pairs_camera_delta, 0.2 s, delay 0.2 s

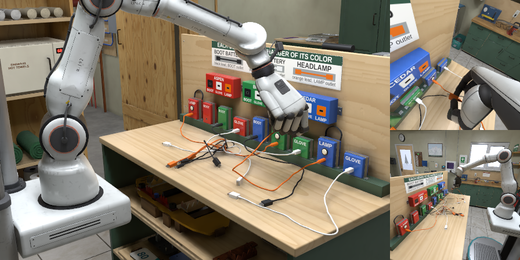R 264 9 1340, 4 77 63, 67 45 -59, 0, tips 26 53 154, 26 80 156, 9 64 89, -15 61 80, -31 59 72. Base. Camera 570, -2 -95 -30

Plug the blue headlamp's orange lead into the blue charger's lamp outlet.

position x=+9 y=-16 z=+0 rotation rx=+10.6 ry=+4.8 rz=+12.6 thumb thumb_x=+4 thumb_y=+23 thumb_z=-13 index index_x=+5 index_y=-21 index_z=-13 middle middle_x=+0 middle_y=+0 middle_z=+0 ring ring_x=+0 ring_y=+0 ring_z=+0 little little_x=+0 little_y=+0 little_z=+0
